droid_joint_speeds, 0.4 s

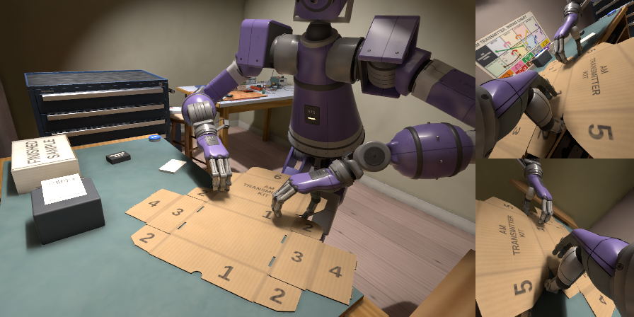R joints 33 52 -28 129 62 -48 -17, 392 -97 36, 15 23 -96, 48 83 27, 59, tips 12 9 124, 21 83 126, 4 83 125, -12 83 122. L joints 66 72 -77 134 28 -26 32, 372 113 29, 17 -21 -96, -60 75 -28, 59, tips 14 -9 124, 21 -83 126, 4 -83 126, -12 -83 122. Torso joints 419. Base. Camera 917 334 419, -74 -53 -41, -60 80 5

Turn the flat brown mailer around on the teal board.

[-0.16, 0.24, 0.08, 0.08, 0.22, 0.14, -0.18, 0.31, 0.006, 0.002, 0.003, 0.000, 0.000, 0.000, 0.000, 0.000, 0.000, 0.000, 0.000, 0.000, 0.08, -0.13, -0.05, -0.02, 0.10, -0.05, -0.15, 0.41, 0.003, -0.004, 0.001, 0.000, 0.000, 0.000, 0.000, 0.000, 0.000, 0.000, 0.000, 0.000, 0.000, 0.000, 0.000, 0.000]
